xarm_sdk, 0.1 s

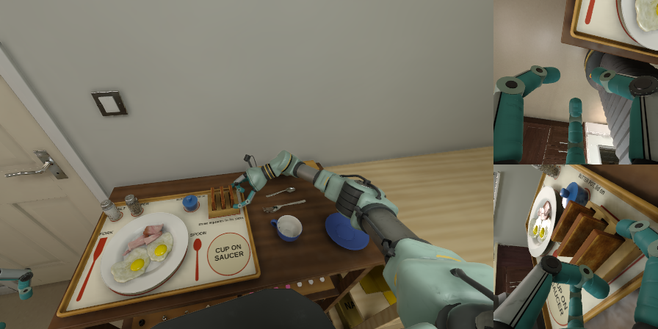R 608 -95 91, 7 88 -47, -3 -46 -89, 82, tips 0 27 101, 52 30 147, -52 30 147. L 337 413 188, 1 0 -100, 61 -79 0, 44, tips 0 30 147, 26 -15 147, -26 -15 147. Base. Head -15 40. Camera 108 -21 651, 74 -20 -65, -27 -96 0
right.set_servo_cartesian([607.8, -95.3, 91.4, -117.7, -0.1, -4.4])
right.set_gripper_position(489)
right.move_thumb(0.0, 27.3, 100.7)
right.move_index(51.6, 30.1, 146.7)
right.move_middle(-51.7, 29.5, 146.8)
left.set_servo_cartesian([337.2, 412.7, 188.3, 179.8, -0.3, 37.6])
left.set_gripper_position(262)
left.move_thumb(0.0, 29.8, 146.6)
left.move_index(25.7, -14.9, 146.5)
left.move_middle(-26.0, -15.3, 146.7)
base.move(0.0, 0.0, 0.0)
head.move(-15.5, 40.0)

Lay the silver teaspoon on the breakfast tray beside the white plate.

right.set_servo_cartesian([607.9, -96.2, 93.4, -117.7, -0.1, -4.4])
right.set_gripper_position(490)
right.move_thumb(0.0, 27.3, 99.8)
right.move_index(51.4, 30.5, 146.6)
right.move_middle(-52.2, 29.5, 146.8)
left.set_servo_cartesian([337.3, 412.7, 188.2, 179.9, -0.4, 37.6])
left.move_thumb(0.0, 29.4, 146.3)
left.move_index(25.5, -15.2, 146.6)
left.move_middle(-26.3, -15.4, 146.8)
base.move(0.0, 0.1, 0.0)
head.move(-15.5, 39.9)
